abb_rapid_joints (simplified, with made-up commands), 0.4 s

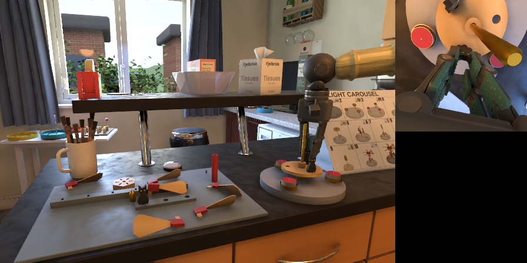R joints 148 83 27 116 91 82 -64, 579 -540 105, 3 -2 -100, 100 6 3, 18. Torso joints 710. Base. Camera 293 206 311, 70 -68 -21, -69 -72 0
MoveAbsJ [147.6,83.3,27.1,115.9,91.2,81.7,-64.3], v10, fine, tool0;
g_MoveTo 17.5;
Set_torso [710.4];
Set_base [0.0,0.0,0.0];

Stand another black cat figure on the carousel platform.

MoveAbsJ [147.3,82.9,27.1,115.9,91.4,81.3,-64.0], v10, fine, tool0;
g_MoveTo 0.0;
